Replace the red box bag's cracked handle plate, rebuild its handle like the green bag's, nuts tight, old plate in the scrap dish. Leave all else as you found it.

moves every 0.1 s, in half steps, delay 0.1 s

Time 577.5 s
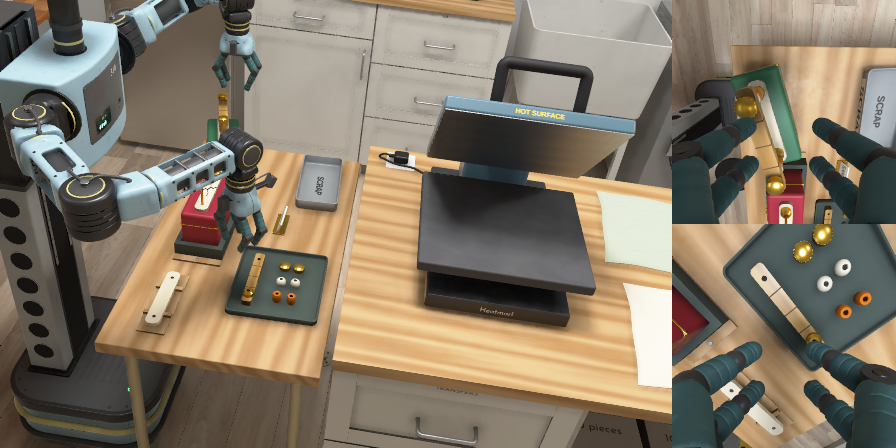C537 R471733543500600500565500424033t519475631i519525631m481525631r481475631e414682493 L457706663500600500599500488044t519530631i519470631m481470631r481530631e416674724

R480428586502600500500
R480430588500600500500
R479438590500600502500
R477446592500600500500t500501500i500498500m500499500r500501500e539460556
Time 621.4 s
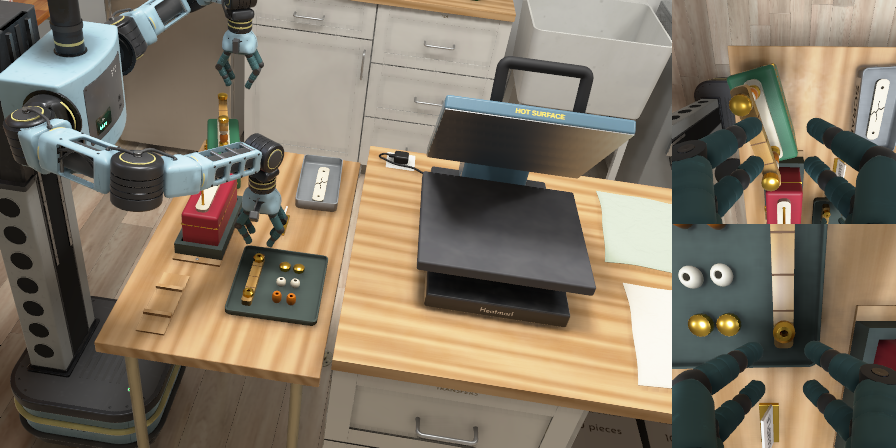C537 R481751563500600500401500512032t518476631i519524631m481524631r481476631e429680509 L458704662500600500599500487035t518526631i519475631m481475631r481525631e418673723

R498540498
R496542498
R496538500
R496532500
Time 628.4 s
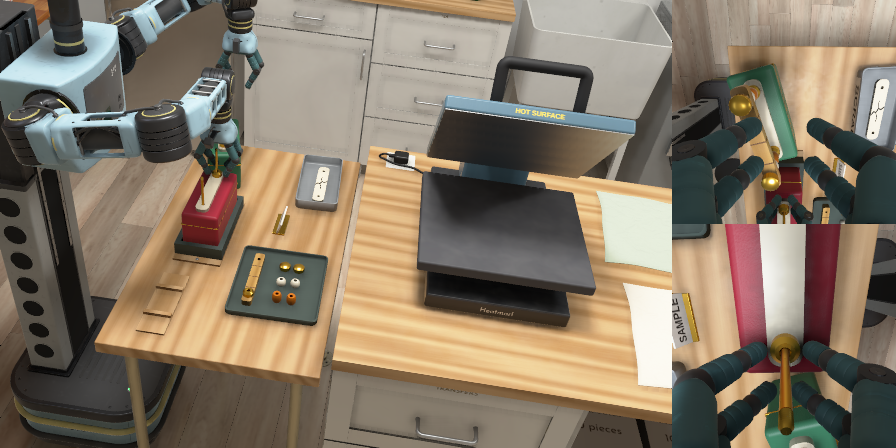C537 R452735607500600500401500514030t518478631i519524631m481515629r481485629e437669533 L458704663500600500599500487035t518526631i519475631m481475631r481525631e418673723

Rm500505501r500495501
Rm500503501r500497501
R498498498
R498488498
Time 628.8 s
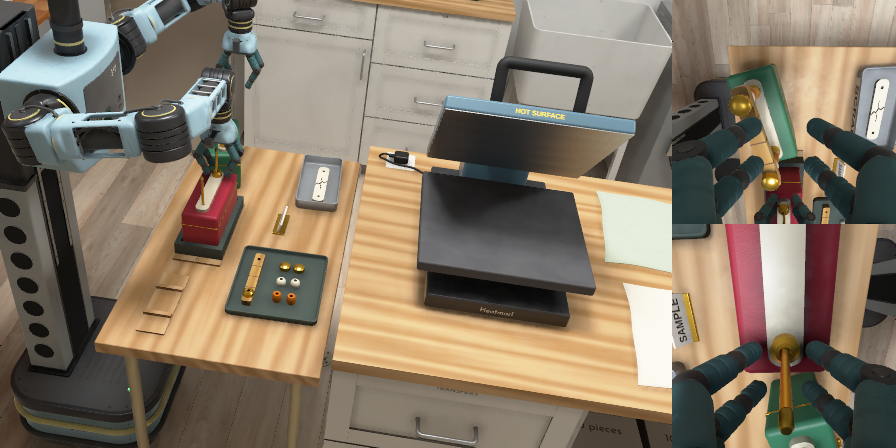C537 R452735607500600500401500514034t518475631i519525631m481523631r481477631e437669533 L458704663500600500599500487035t518526631i519475631m481475631r481525631e418673723

R498474498m500501500r500499500
R496448498
R496424498
R496404498
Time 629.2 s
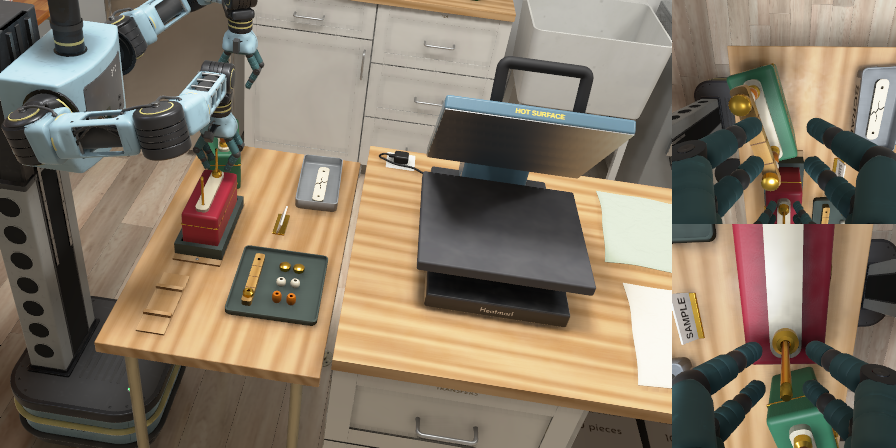C537 R452731607500600500401500514034t518475631i519525631m481524631r481476631e436667533 L459704663500600500599500487035t518526631i519475631m481475631r481525631e418673723

R498396498500498500500
R503410490500488500500
R508432477500474500500
R518456454500450500500
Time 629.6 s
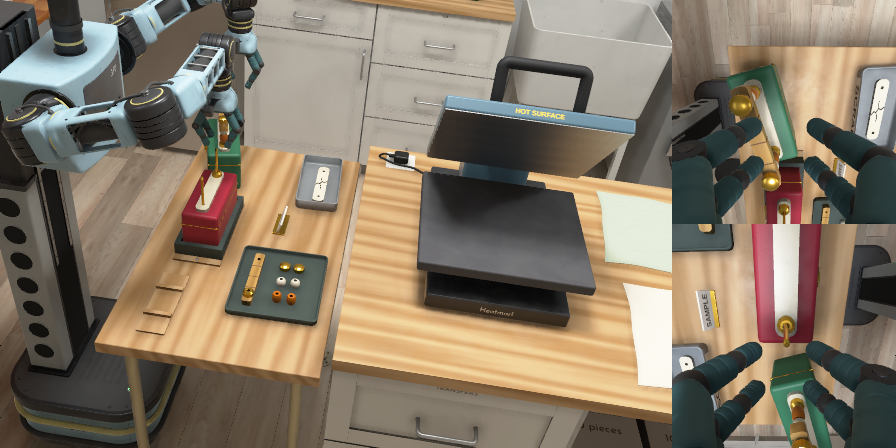C537 R452713606500600500400500510034t518475631i519525631m481524631r481476631e434661532 L458704663500600500599500487035t518526631i519475631m481475631r481525631e418673723

R530472433500428500500
R536484417500410500500
R536492411500404500500
R535500407500400500500
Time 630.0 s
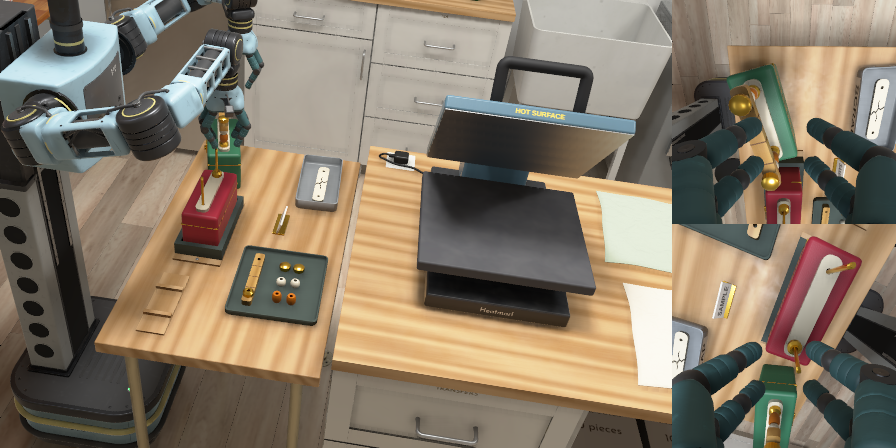C537 R457709597500600500403500474034t518475631i519525631m481524631r481476631e432662525 L459704662500600500599500487035t518526631i519475631m481475631r481525631e418673723

R531510406498400500500
R527522406498398498500
R521534406498398498500e472528439
R517546405498400500500
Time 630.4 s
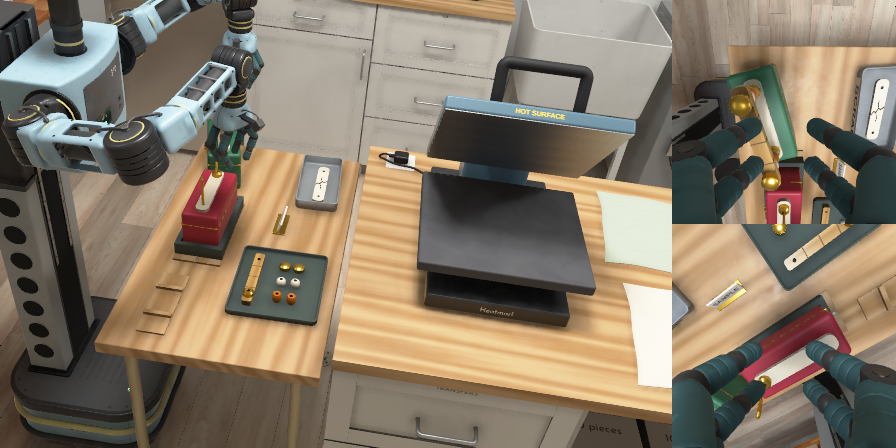C537 R463711579500600501441500419034t518475631i519525631m481524631r481476631e429668513 L458704663500600500599500487035t518526631i519475631m481475631r481525631e418673723

R513556405498400500500
R513564405500400500500
R513568405500398500500
R515570405500398500500
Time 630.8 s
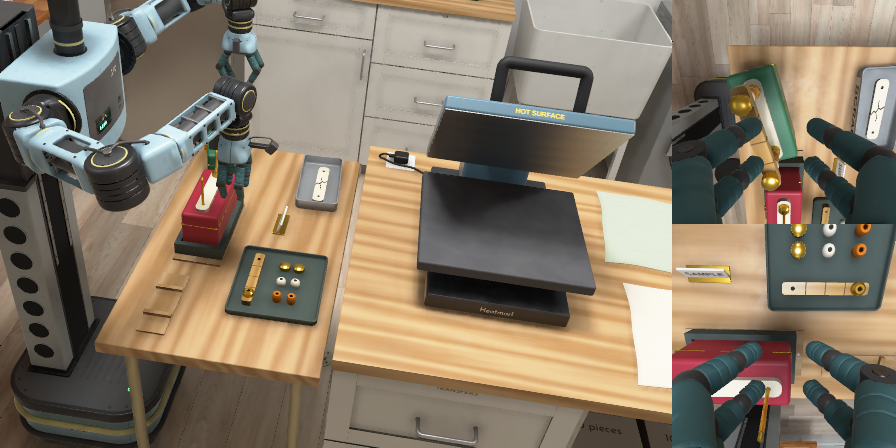C537 R466721562500600500498500400034t518475631i519525631m481524631r481476631e422674502 L458704662500600500599500487035t518526631i519475631m481475631r481525631e418673723

R517570407500398498500
R519570409498398498500
R521570410498398498500
R522570412498398500500
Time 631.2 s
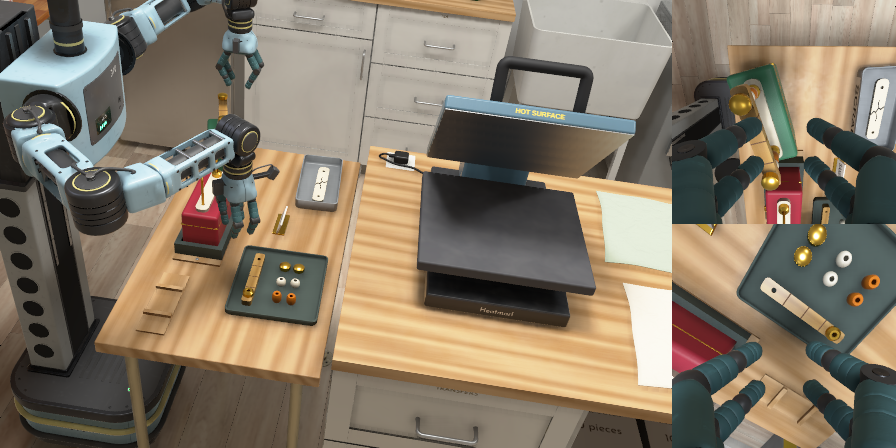C537 R470733546500600500556500417034t518475631i519525631m481524631r481476631e415681494 L458704662500600500599500487035t518526631i519475631m481475631r481525631e418673723

R524570414500400500500
R526566418500404500500e481516486
R523560428500412498500
R519546444498432498500
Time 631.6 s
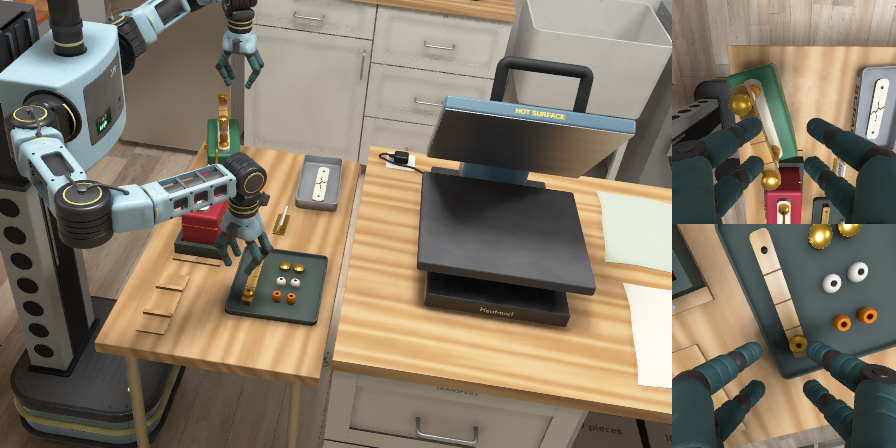C537 R475745532499600501592501462034t518475631i519525631m481524631r481476631e411686490 L458704662500600500599500487035t518526631i519475631m481475631r481525631e418673723

R512532463498454498500
R506516480498474498500
hold
hold
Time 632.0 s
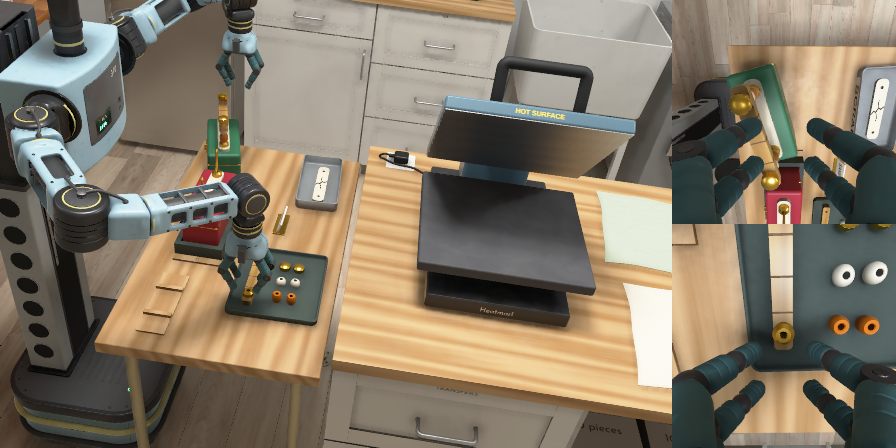C537 R477751525500600500599500488034t518475631i519525631m481524631r481476631e409687490 L458704662500600500599500487035t518526631i519475631m481475631r481525631e418673723

R498498500500500500500
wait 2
R498506500
R498514500
R498528500
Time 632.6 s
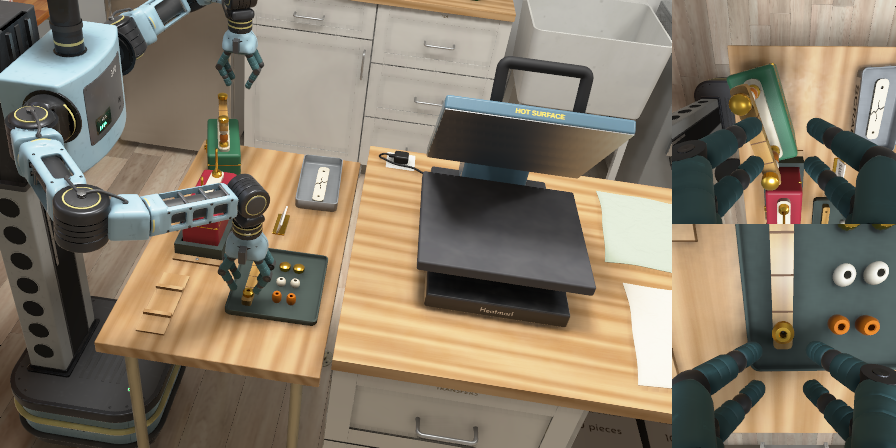C537 R477751525500600500599500489034t518475631i519525631m481524631r481476631e409687490 L458704662500600500599500487035t518526631i519475631m481475631r481525631e418673723

R498538500
R498542500
R496538502
R498532502
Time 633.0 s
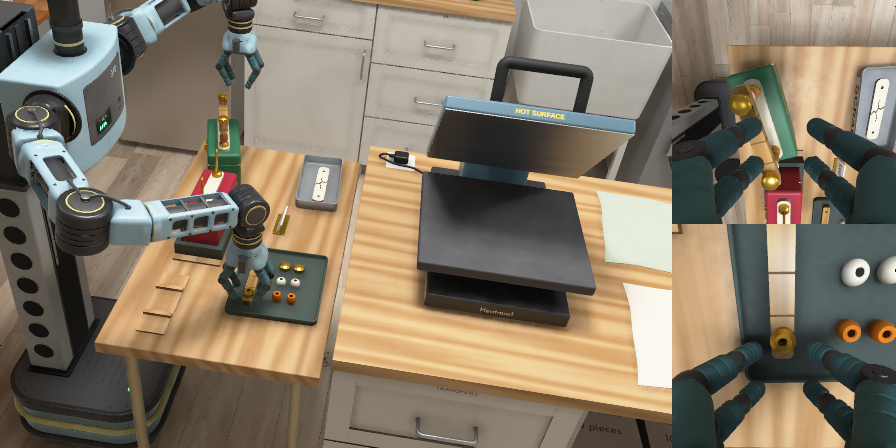C537 R477758525500600500599500488034t518475631i519525631m481524631r481476631e410690490 L458704662500600500599500487035t518526631i519475631m481475631r481525631e418673723

R498522500
R498514500
hold
hold
